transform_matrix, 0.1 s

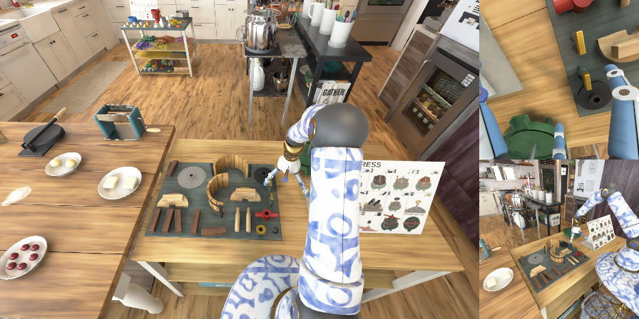R 547 -28 95, 0 0 -100, 74 67 0, 142, tips 0 -112 126, 71 41 147, -71 41 147. Base. Camera 20 153 796, 68 1 -74, 2 -100 0
matrix: -0.669 0.743 -0.001 0.547 0.743 0.669 0.004 -0.028 0.004 0.002 -1.000 0.095; gripper: 0.142; thumb: 0.000 -0.112 0.126; index: 0.071 0.041 0.147; middle: -0.071 0.041 0.147
base: 0.000 0.000 0.000

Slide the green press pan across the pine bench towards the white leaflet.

matrix: -0.669 0.744 0.005 0.547 0.744 0.669 0.002 -0.032 -0.002 0.005 -1.000 0.084
